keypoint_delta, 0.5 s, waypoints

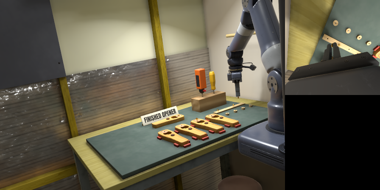R 460 352 1348, 0 100 0, -30 0 -95, 8. Base. Camera 437, -3 20 98, 99 15 0

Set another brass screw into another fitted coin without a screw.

R349495375498500496500500505
